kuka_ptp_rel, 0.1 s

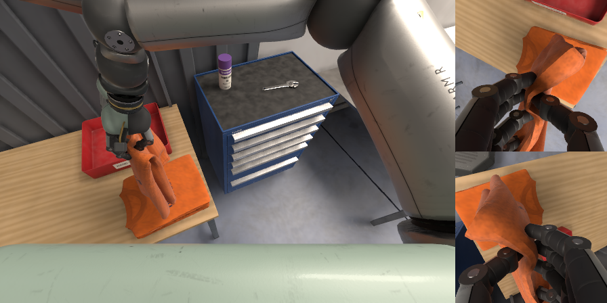R joints 109 -10 -93 89 -62 19 93, 386 250 1248, -9 35 -93, -21 91 36, 5, tips 0 -14 145, 23 2 146, 0 9 148, -23 2 146. L joints 134 25 -140 105 -78 34 -82, 484 296 1246, -18 30 -94, 60 -72 -35, 3, tips 0 8 145, 23 -3 147, 0 -12 149, -23 2 144. Torso joints 928. Base. Head 0 57. Camera 126 1 1641, 54 0 -84, 0 -100 0

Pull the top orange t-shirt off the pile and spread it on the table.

R: PTP_REL {A1 0.04, A2 -0.23, A3 -0.02, A4 -0.21, A5 -0.02, A6 0.03, A7 0.02}
R: GRIP(0.0)
L: PTP_REL {A1 0.06, A2 0.19, A3 -0.08, A4 0.10, A5 0.03, A6 -0.09, A7 -0.07}
L: GRIP(0.0)
SET_base({forward -2.4, left 8.6, turn_left -0.01})
